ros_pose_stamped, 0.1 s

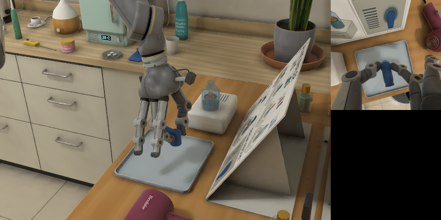R 524 -154 96, 14 -29 -95, -85 -53 3, 21, tips 0 -24 175, 30 109 170, 0 21 177, -30 105 171. Camera 228 -999 690, 26 82 -51, 95 -32 -3
pose: {position: {x: 0.5235, y: -0.1544, z: 0.0957}, orientation: {x: 0.864, y: -0.476, z: 0.133, w: 0.093}}
gripper: {position: 0.0213}
thumb: {thumb_x: 0.0000, thumb_y: -0.0239, thumb_z: 0.1750}
index: {index_x: 0.0303, index_y: 0.1085, index_z: 0.1699}
middle: {middle_x: 0.0000, middle_y: 0.0208, middle_z: 0.1767}
ring: {ring_x: -0.0303, ring_y: 0.1051, ring_z: 0.1712}

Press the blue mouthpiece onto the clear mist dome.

pose: {position: {x: 0.5579, y: -0.1252, z: 0.1249}, orientation: {x: 0.862, y: -0.480, z: 0.133, w: 0.093}}
gripper: {position: 0.0066}
thumb: {thumb_x: 0.0000, thumb_y: 0.0033, thumb_z: 0.1631}
index: {index_x: 0.0303, index_y: 0.1071, index_z: 0.1702}
middle: {middle_x: 0.0000, middle_y: -0.0192, middle_z: 0.1557}
ring: {ring_x: -0.0303, ring_y: 0.0980, ring_z: 0.1753}
